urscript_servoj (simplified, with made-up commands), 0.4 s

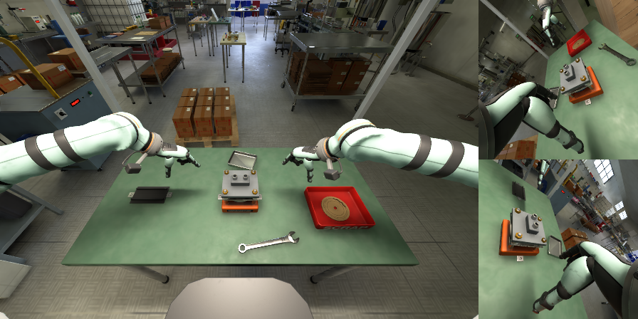R joints 65 77 -60 124 90 -60 40, 445 -182 200, 0 -1 -100, 74 68 0, 60, tips 12 -11 103, 12 87 105, 5 37 63. L joints 62 74 -55 116 111 -61 5, 447 179 201, 0 0 -100, -44 90 0, 60, tips 13 10 103, 13 -87 105, 5 -37 62. Torso joints 289. Base. Head 0 42. Camera 118 0 597, 69 0 -73, 0 -100 0
right: servoj([1.1378, 1.3476, -1.0546, 2.1663, 1.5689, -1.0502, 0.7053])
right: rq_move(67)
right: set_thumb([0.012, -0.011, 0.103])
right: set_index([0.012, 0.087, 0.105])
right: set_middle([0.005, 0.037, 0.063])
left: servoj([1.0848, 1.2954, -0.9673, 2.0210, 1.9336, -1.0733, 0.0879])
left: rq_move(67)
left: set_thumb([0.013, 0.010, 0.103])
left: set_index([0.013, -0.087, 0.105])
left: set_middle([0.005, -0.037, 0.062])
set_torso([0.289])
set_base([0.000, 0.000, 0.0000])
set_head([0.0006, 0.7335])

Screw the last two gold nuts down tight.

right: servoj([1.0962, 1.4695, -1.0112, 2.1565, 1.7935, -0.9772, 0.3577])
right: rq_move(65)
right: set_index([0.012, 0.089, 0.104])
left: servoj([1.0605, 1.4452, -0.9610, 2.1435, 1.8003, -1.0040, 0.3590])
left: set_thumb([0.013, 0.011, 0.103])
left: set_index([0.013, -0.089, 0.104])
set_base([0.000, 0.000, -0.0001])
